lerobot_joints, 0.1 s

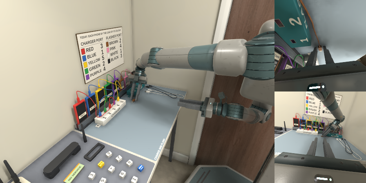R joints -4 5 -78 123 -73 -67 -123, 371 132 113, 96 28 -10, 28 -96 1, 26. L joints 81 -2 -117 35 -90 97 -29, 710 181 19, -22 52 -82, -92 -40 0, 27. Torso joints 726. Base. Camera 7 815 569, 64 -61 -46, -69 -72 -1
{"right_j1.pos": -3.7, "right_j2.pos": 4.8, "right_j3.pos": -77.6, "right_j4.pos": 123.0, "right_j5.pos": -73.2, "right_j6.pos": -66.7, "right_j7.pos": -123.5, "right_grip.pos": 20, "left_j1.pos": 80.6, "left_j2.pos": -1.5, "left_j3.pos": -117.5, "left_j4.pos": 34.5, "left_j5.pos": -90.1, "left_j6.pos": 96.9, "left_j7.pos": -29.2, "left_grip.pos": 21, "t1.pos": 726.3, "forward.pos": 0.0, "left.pos": 0.0, "turn_left.pos": 0.0}

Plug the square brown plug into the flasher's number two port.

{"right_j1.pos": -3.7, "right_j2.pos": 4.8, "right_j3.pos": -77.6, "right_j4.pos": 123.1, "right_j5.pos": -73.2, "right_j6.pos": -66.7, "right_j7.pos": -123.5, "right_grip.pos": 20, "left_j1.pos": 80.5, "left_j2.pos": -1.7, "left_j3.pos": -117.5, "left_j4.pos": 34.1, "left_j5.pos": -90.1, "left_j6.pos": 96.9, "left_j7.pos": -29.5, "left_grip.pos": 0, "t1.pos": 726.3, "forward.pos": 0.0, "left.pos": -0.1, "turn_left.pos": 0.0}
